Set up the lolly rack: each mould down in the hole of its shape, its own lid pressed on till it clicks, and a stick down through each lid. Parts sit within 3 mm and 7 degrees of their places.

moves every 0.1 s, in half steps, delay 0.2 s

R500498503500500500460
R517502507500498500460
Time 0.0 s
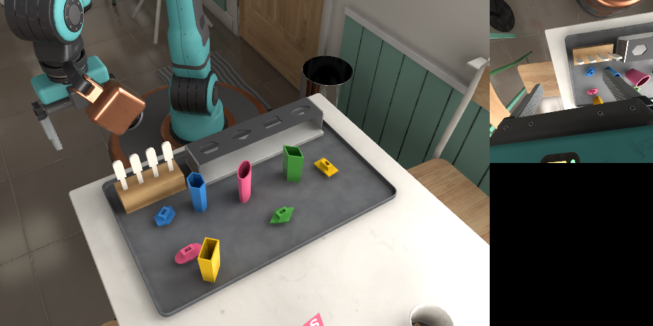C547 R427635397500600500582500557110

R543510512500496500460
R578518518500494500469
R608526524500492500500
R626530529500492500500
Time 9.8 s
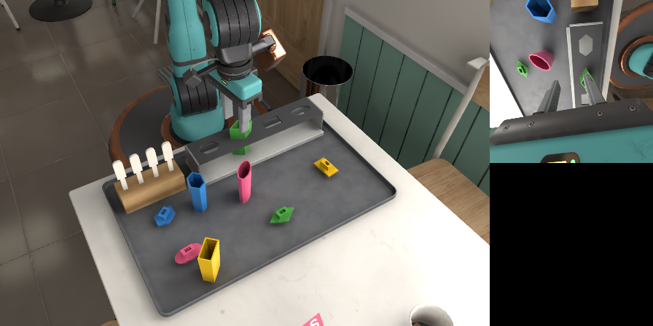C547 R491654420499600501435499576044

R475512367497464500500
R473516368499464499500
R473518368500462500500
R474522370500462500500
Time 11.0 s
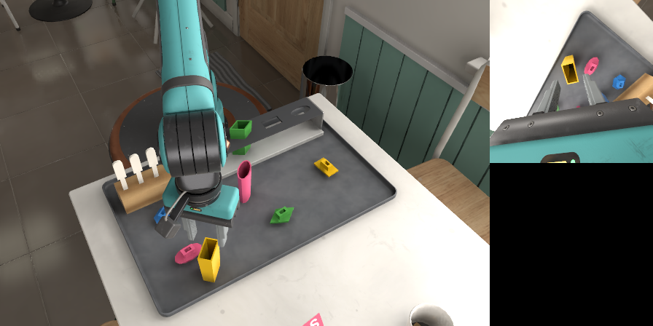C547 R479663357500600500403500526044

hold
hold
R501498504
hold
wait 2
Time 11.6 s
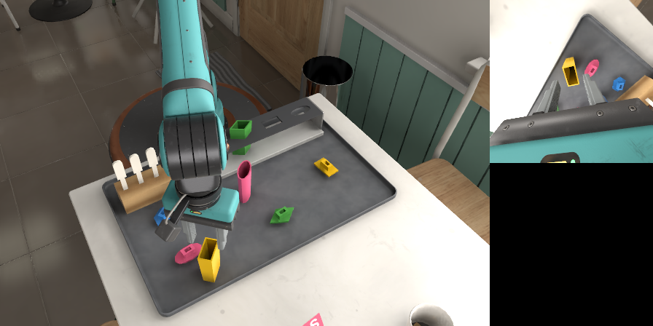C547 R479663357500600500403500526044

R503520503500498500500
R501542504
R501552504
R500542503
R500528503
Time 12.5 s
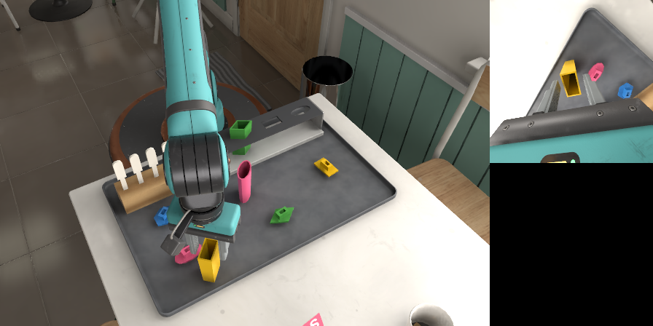C547 R479674357500600500403500525044

hold
R500498503500500500476
hold
hold
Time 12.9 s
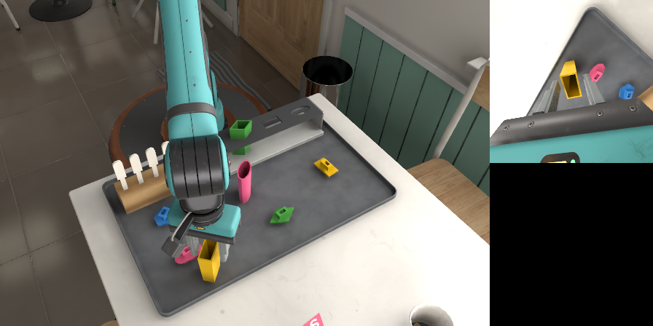C547 R479674357500600500403500525041

hold
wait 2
R501474504500502500500
R504450510500506500500
R514422536500514500500
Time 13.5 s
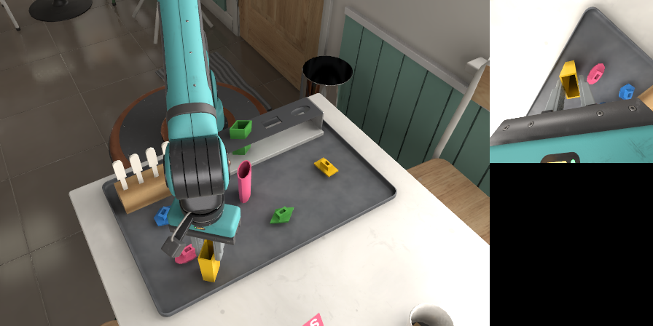C547 R479674357500600500403500525025

R525408566500522500500
R534410595500528500500
R539420613500530500500
R543436620500530500500
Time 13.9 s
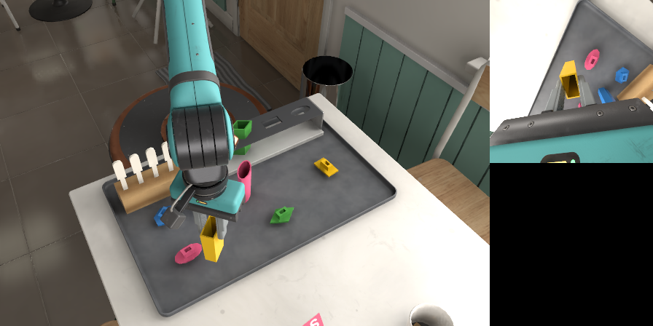C547 R482662364500600500406500534025

R544446624500530500500
R547454627499530499500
R547458630501530499500
R547464633501528499500
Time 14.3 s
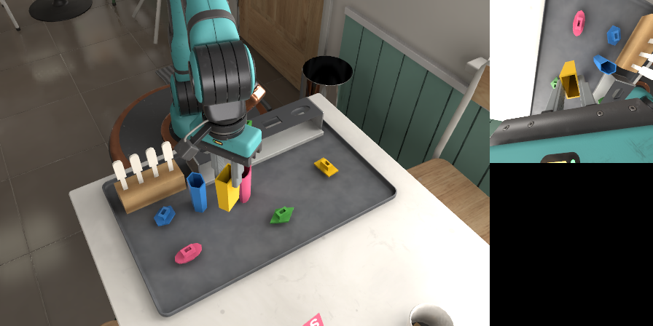C547 R490650387499600499415500552025

R547470633501528499500
R547476633501530499500
R548482634501530499500
R548490634501530499500
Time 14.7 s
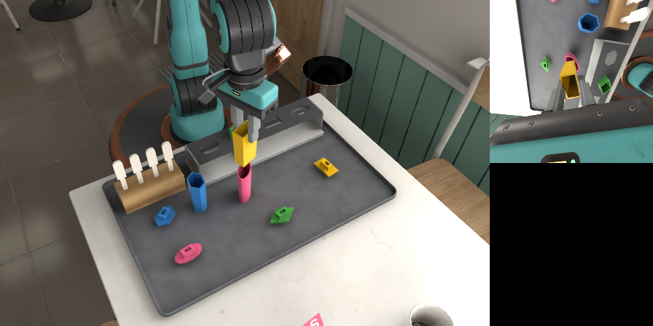C547 R498644410500600499426500567025

R548502634501530499500
R545518631501530499500
R543534623501530499500
R533548591501524499500
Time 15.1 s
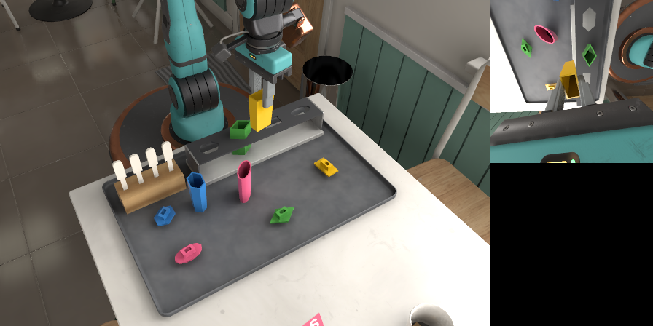C547 R507644433500600500439500579025

R522552558501518499500
R510538526501510499500
hold
hold
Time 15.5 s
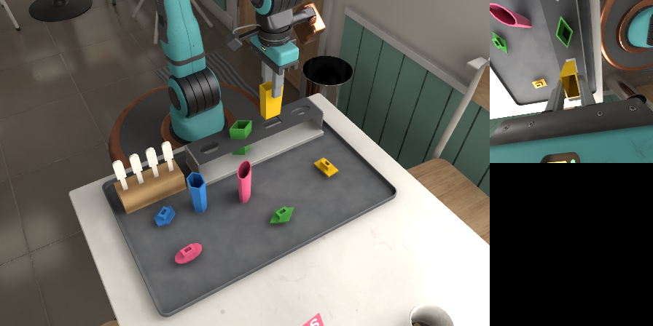C547 R511653446500600500450500586025

hold
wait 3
R497500500
hold
hold
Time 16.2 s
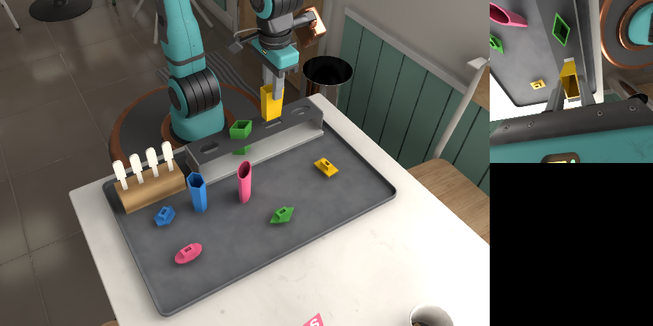C547 R511653446500600500450500587025

hold
R501510501497500500500
R501526501497502500500
R501546501
R500558500
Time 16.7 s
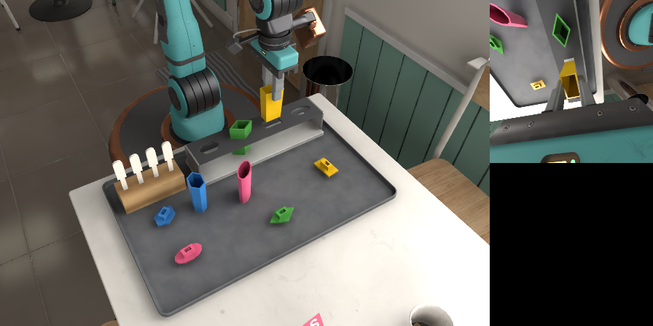C547 R511655446500600500450500587025

R499566501
R499564501
R500552503
R500534503
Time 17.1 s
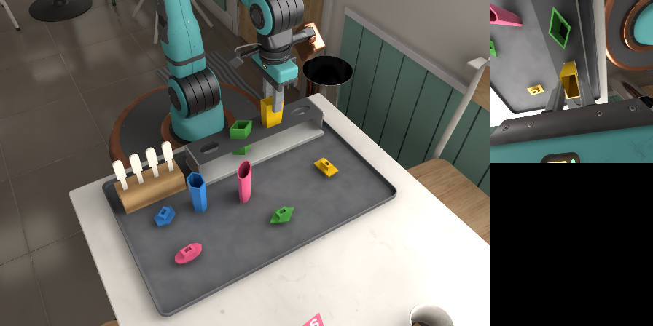C547 R511665445500600499451500587025

R499516501
R499506501
hold
hold
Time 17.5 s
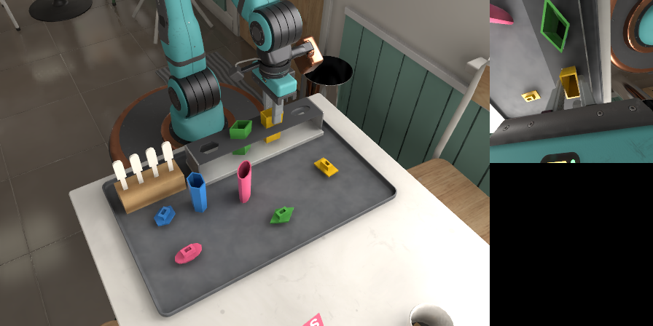C547 R511671446500600499451501587025

hold
R500498500500500500519
hold
hold
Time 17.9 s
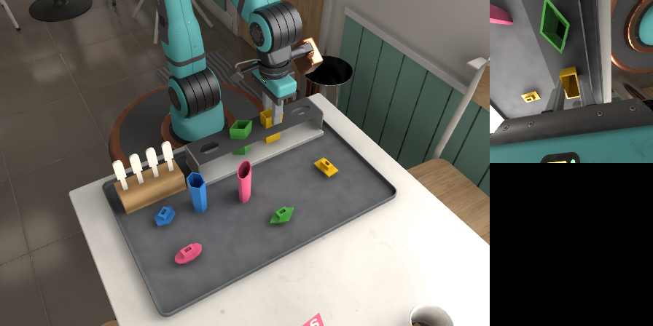C547 R511671446500600499451501587026

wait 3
R499478501500496500503
R497454500500490500500
R492426488499476499500
R486414472500464500500
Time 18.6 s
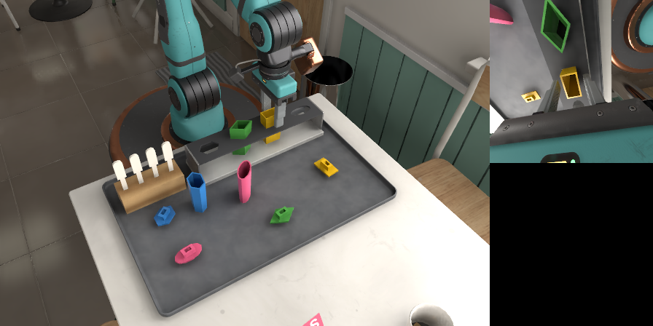C547 R511670445500600499450500586047

R479420446500456500500
R470440425500452500500
R464468409500452500500
R460490402501452501500
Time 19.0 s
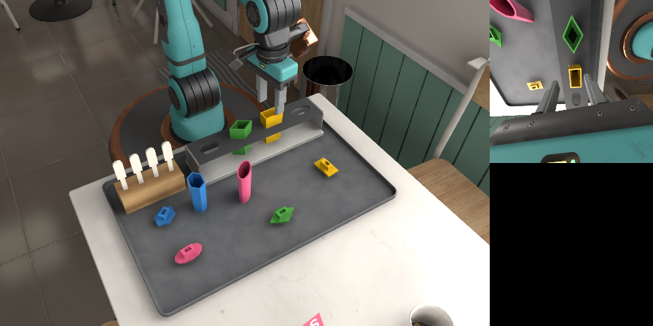C547 R510658441500600499435501576047

R459508400500452503500
R457522399499452501500
R457532401499452501500
R460538407499452501500
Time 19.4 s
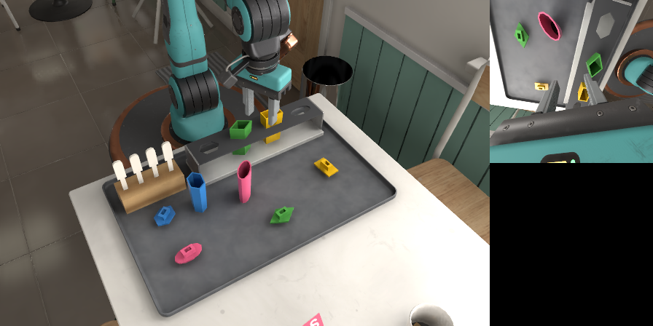C547 R503654424501600500416501554047

R470540425499460501500
R479536446499470501500
R487522471499484501500
R493508490499492501500
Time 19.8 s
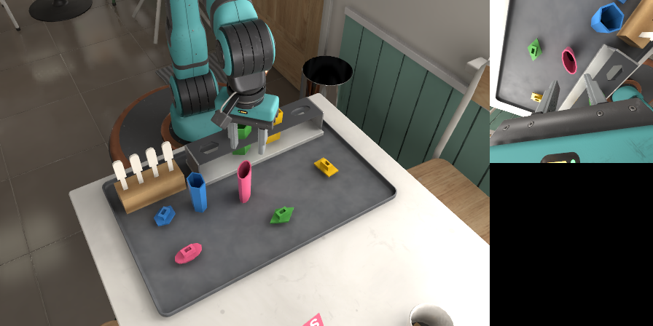C547 R496661407501600500403501526047

hold
hold
hold
R501522501
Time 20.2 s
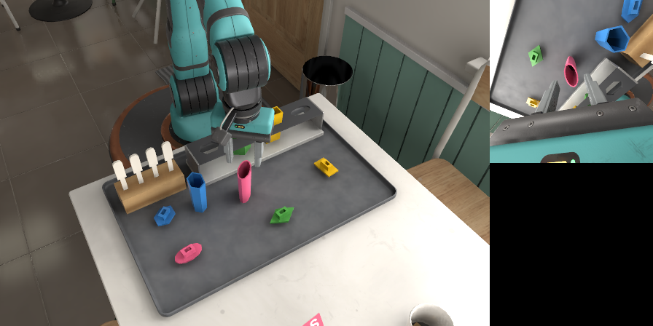C547 R495663404500600500402500520047

R500544503
R500552503
R500542503
R500528503
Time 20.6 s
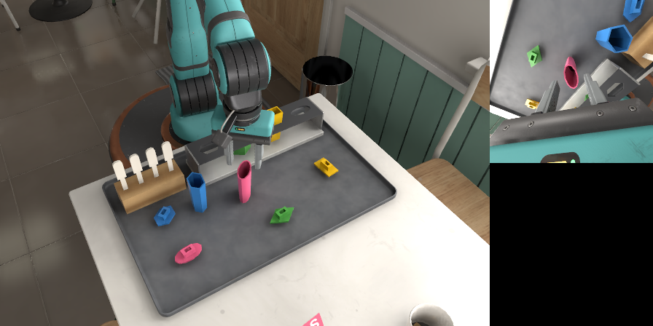C547 R495667404500600500402500520047

R499520501
R499512501
R500506500
R501502501
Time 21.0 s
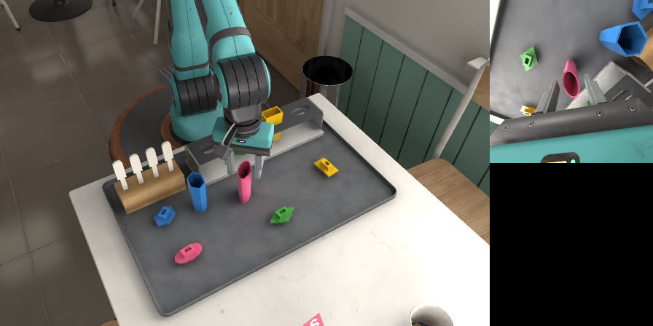C547 R495673404500600500402500520047

hold
R500498503500500500476
hold
hold
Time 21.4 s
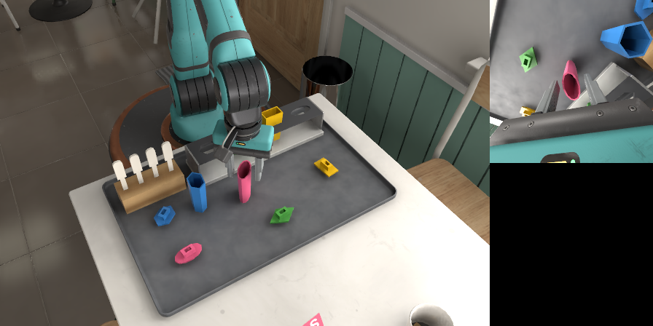C547 R495674404500600500402500521047

hold
hold
R499498501500500500495
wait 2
R508472512500510500500
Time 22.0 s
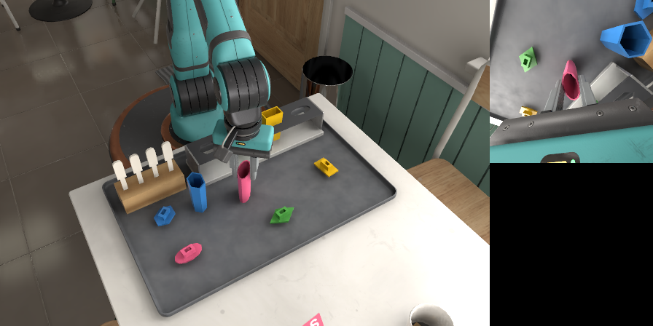C547 R495674404500600500402500520027

R516446526500520500500
R531418550500532500500
R546410572500538500500
R559412590500542500500
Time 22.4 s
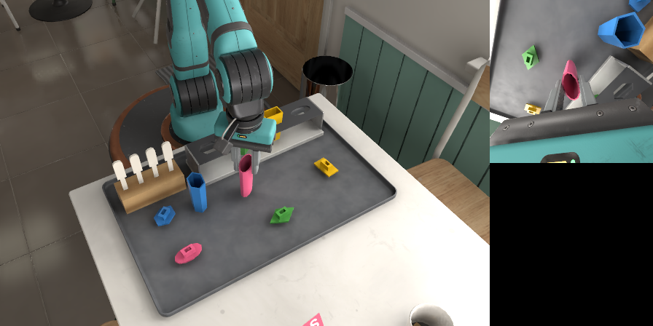C547 R497667408500600500405500530027

R565420600500542500500
R568430606500544500500
R571440609500544497500
R573450612500544497500
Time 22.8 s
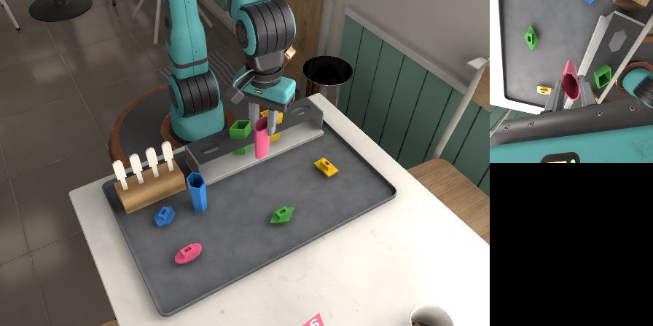C547 R508653424499600499416499554027

R573460614500544497500
R574480616501544499500
R572502613501544499500
R558532588501538499500
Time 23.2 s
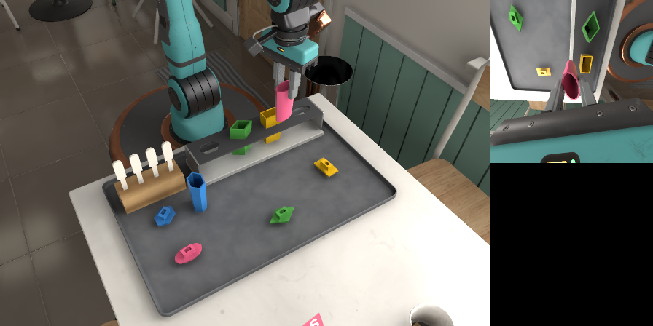C547 R519646441499600499431500572027

R538550557501530499500
R517544528501518499500
R506524513
hold
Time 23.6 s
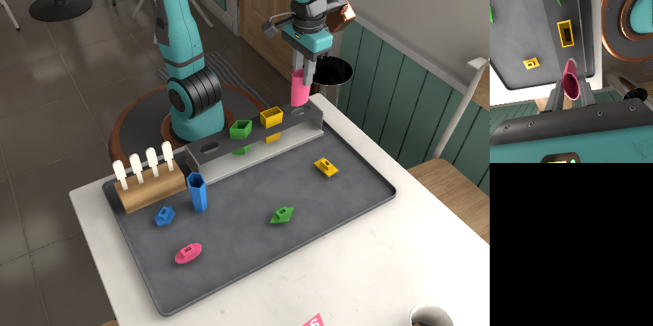C547 R529653455499600500449500586027

hold
hold
R500512500499500499500
R501528501
R501546501
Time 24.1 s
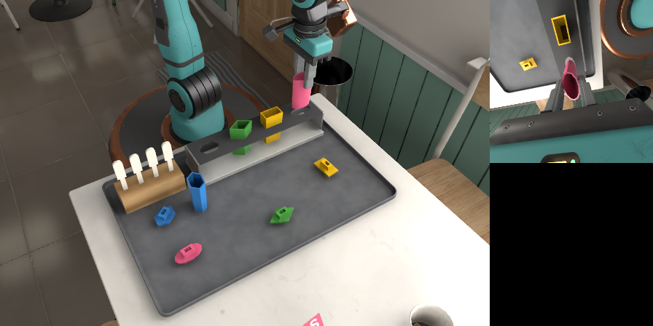C547 R529654456500600500450500586027

R501558501
R499566501
R499566501
R499552501
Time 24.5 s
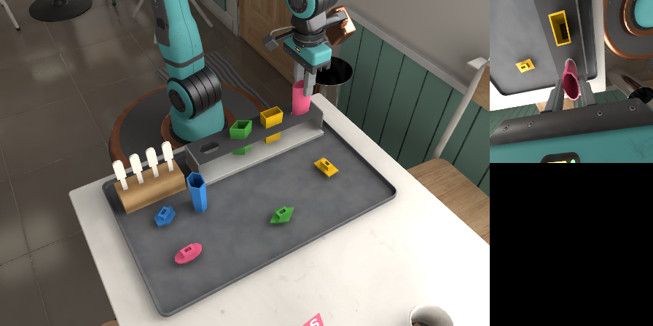C547 R529662456500600499450501587027

R499534501
R499516501
hold
hold
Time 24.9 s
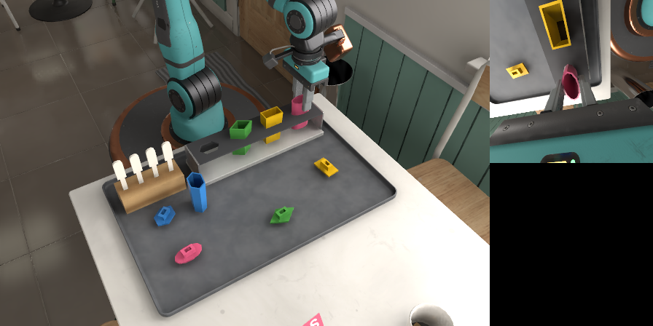C547 R529670456500600499450501587027

hold
R499498501500500500520
hold
hold
hold
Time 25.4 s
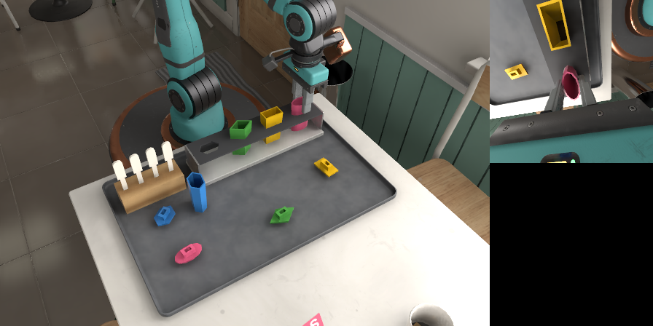C547 R529671456500600499450501587042

hold
hold
R499478501500500500522
R495458497
R474440477500502500500
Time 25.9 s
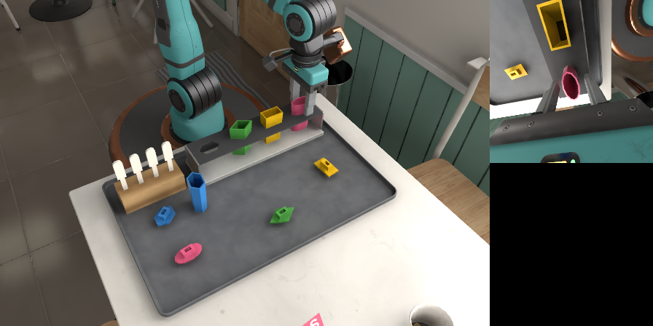C547 R529671456500600499450501587059

R450440453500504500500
R427452428500506500500
R414470416500506500500
R406484410499506501500
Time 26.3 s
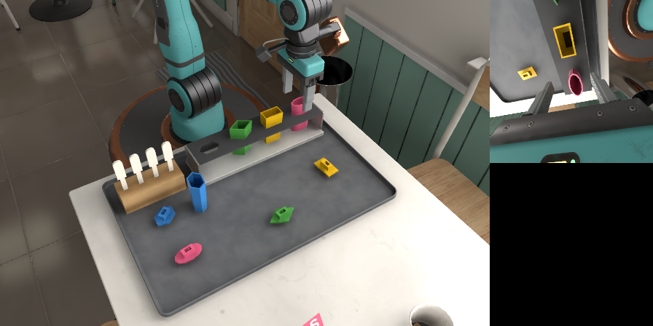C547 R522661449500600500451501587069

R404492408499506501500
R403496407499506501500
R403500407499506501500
R403504407500506503500
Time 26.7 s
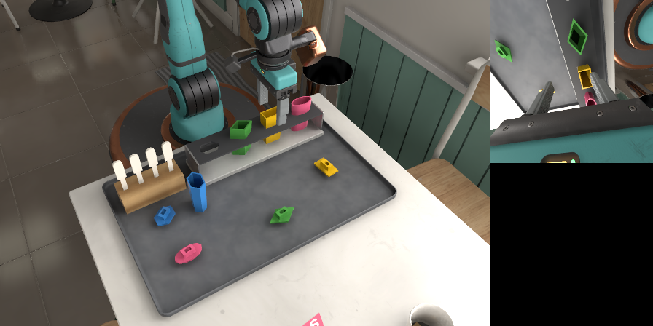C547 R509659435501600500454501589069

R404504408500506503500
R404506408500506503500
R404508408499506501500
R404510408499506501500
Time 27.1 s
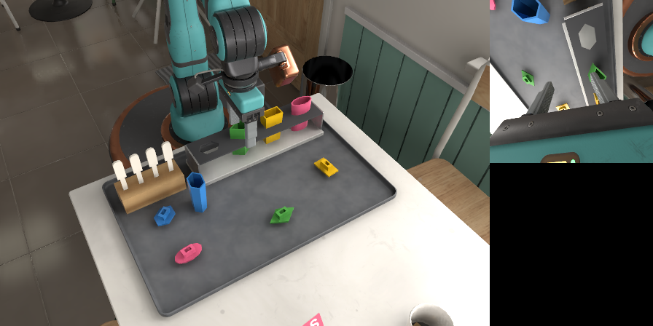C547 R490660417501600500458500591069

R409512410499506501500
R423514424499506501500
R442514444
R468510470
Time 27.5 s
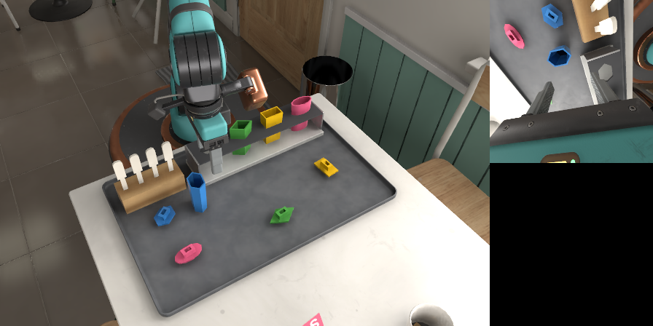C547 R476662403501600500460500592069

hold
R497500500
hold
hold
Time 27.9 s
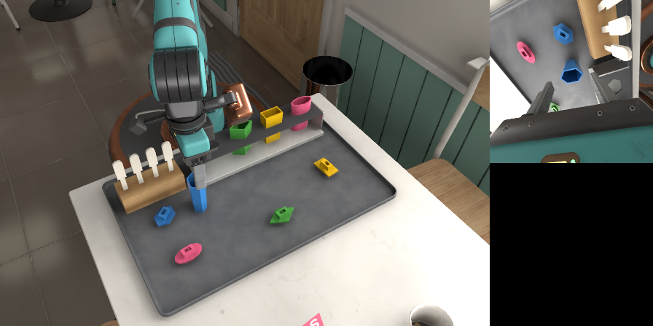C547 R470664397500600500462500592069

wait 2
R501522501
R501544501
R501552501
R500542503
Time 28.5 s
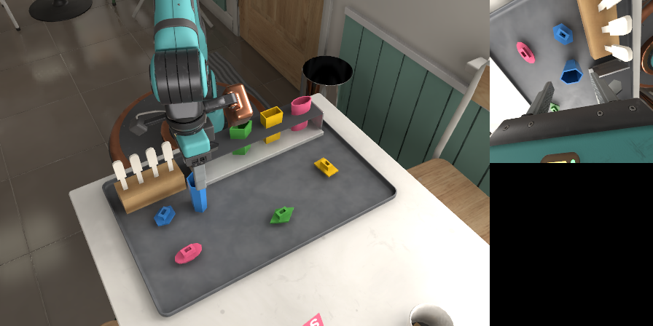C547 R471667397500600499462501592069

R500528503
R500520503
R500512500500502500500
hold
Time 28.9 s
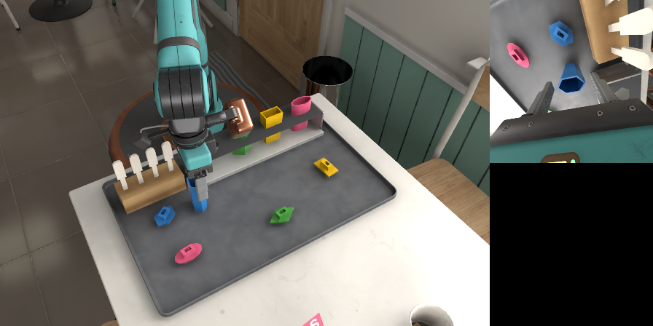C547 R471674397500600500462500592069

hold
R500498503
R500498503500500500476
hold
hold
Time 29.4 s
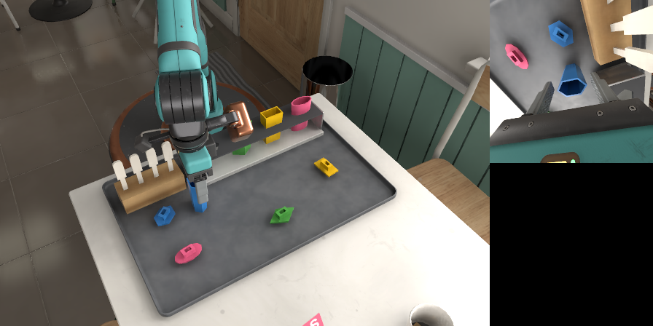C547 R471675397500600500462500593069

hold
hold
R500498503500500500495
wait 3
R500490503500506500500
R500480503500516500500
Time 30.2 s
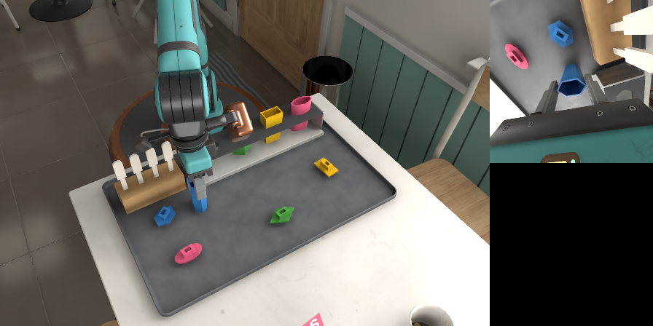C547 R471675397500600500462500593049

R501464504500528500500
R501452507500538500500
R501446510500544500500
R502444514500548500500
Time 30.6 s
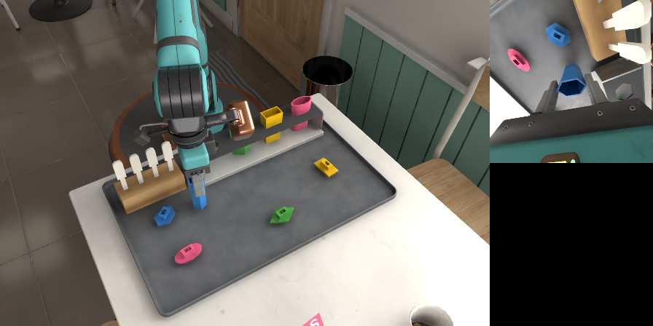C547 R471671397500600500473500596049

R503446519500548500500
R504446523500548500500
R506450527500546500500
R505454530500546500500
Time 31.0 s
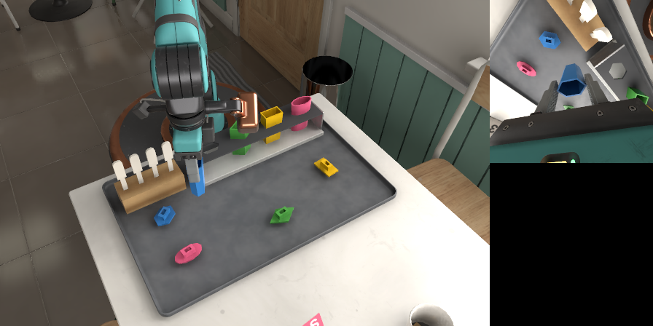C547 R471662399500600500501500600049

R506458537500548500500
R506460540500548500500
R508466544500548500500
R509470546500546500500
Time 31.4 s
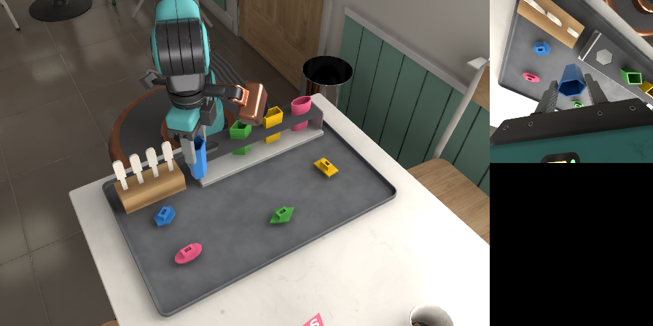C547 R472654405500600500530500595049

R510478550500546500500
R510482553500546500500
R508490554500548500500
R508496554500548500500
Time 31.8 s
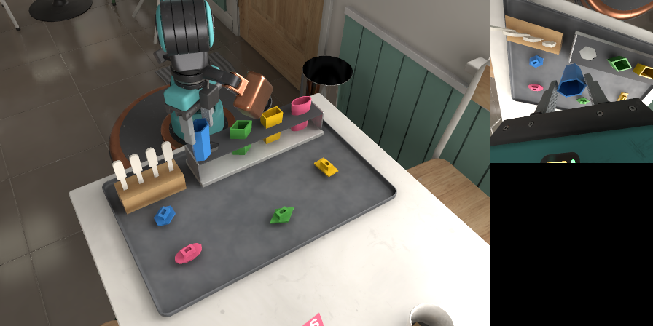C547 R474649414500600500559500581049

R509508551500548500500
R507518547500546500500
R505522533500538500500
R503522521500528500500
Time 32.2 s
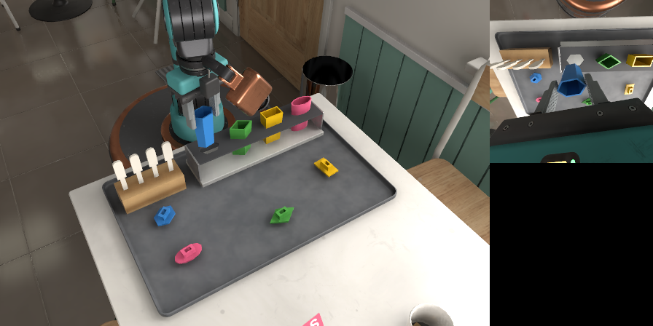C547 R475650422500600500577500563049

hold
R500506506500506500500
hold
hold
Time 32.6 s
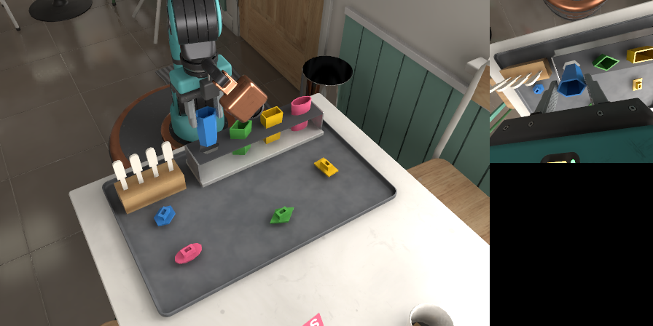C547 R475654425500600500586500550049

hold
R500510500499502501500
R499526501
R499546501
R499560501
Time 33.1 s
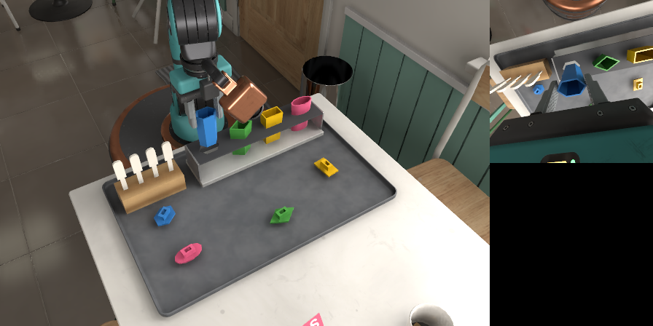C547 R475654425500600500587500550049

R500568503
R500566503
R500552503
R499536501
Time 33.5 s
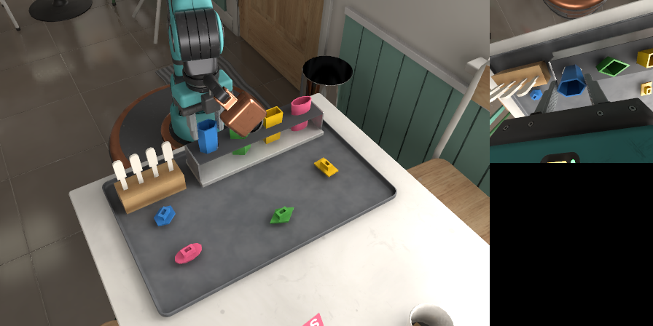C547 R475665425499600500587501549049

hold
R500506500
hold
hold
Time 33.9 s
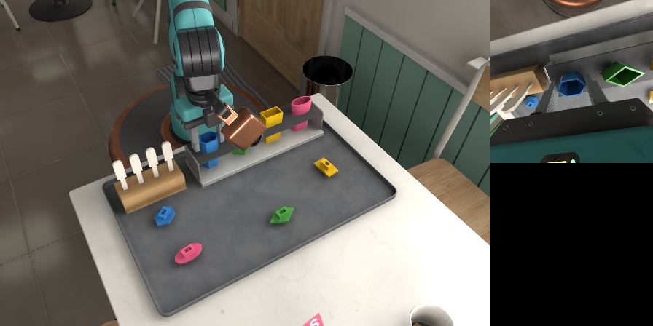C547 R475672425499600500587501549049

R500498503500500500520
hold
hold
hold
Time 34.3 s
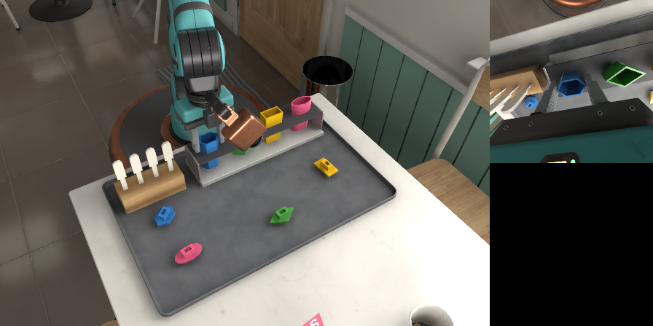C547 R475672425499600500587501549069

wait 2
R499476501
R499450501
R500410500
R497390497500496500500
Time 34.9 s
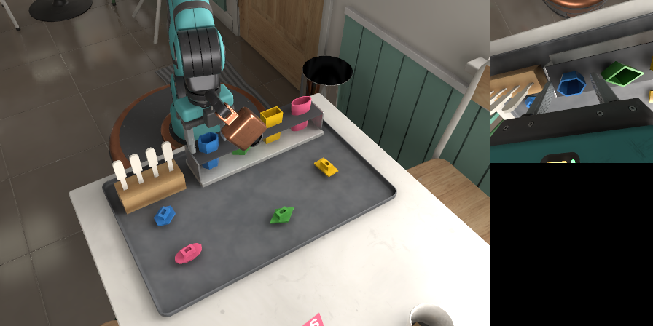C547 R475669425499600500587501549069

R479416468500482500500
R457464437500466500473
R441518410500456500500
R437548403500452500500
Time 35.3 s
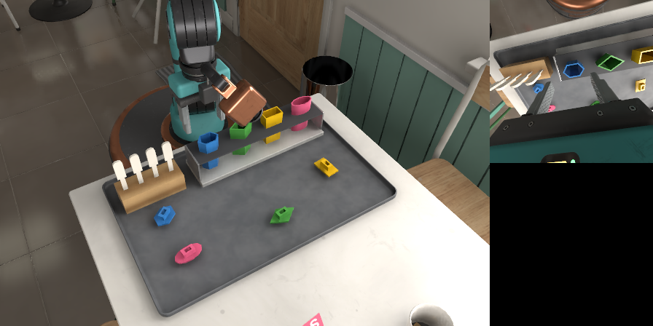C547 R472654420499600499582501557059

R438562407500452500500
R440568409500452500500
R442572412500452500500
R445572415500452500500
